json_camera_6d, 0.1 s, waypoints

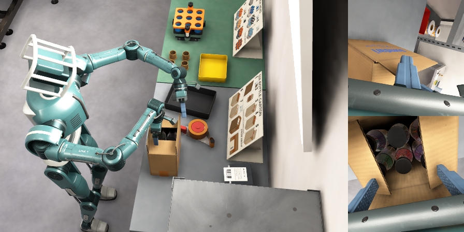R -80 82 1913, 1 59 81, -10 80 -59, 110. L 50 -4 1927, 13 99 9, -8 10 -99, 0. Base. Camera 2703, -2 -59 -81
{"right": {"position": [-0.080, 0.082, 1.913], "rotation": [0.995, 0.071, -0.064, -0.095, 0.802, -0.589], "gripper": 0.110}, "left": {"position": [0.050, -0.004, 1.927], "rotation": [0.988, -0.119, -0.094, -0.082, 0.103, -0.991], "gripper": 0.000}, "base": [0.000, 0.000, 0.000]}

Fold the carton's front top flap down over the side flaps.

{"right": {"position": [-0.080, 0.088, 1.923], "rotation": [0.995, 0.068, -0.066, -0.094, 0.800, -0.593], "gripper": 0.110}, "left": {"position": [0.050, -0.001, 1.931], "rotation": [0.989, -0.112, -0.093, -0.082, 0.102, -0.991], "gripper": 0.000}, "base": [0.000, 0.000, 0.000]}
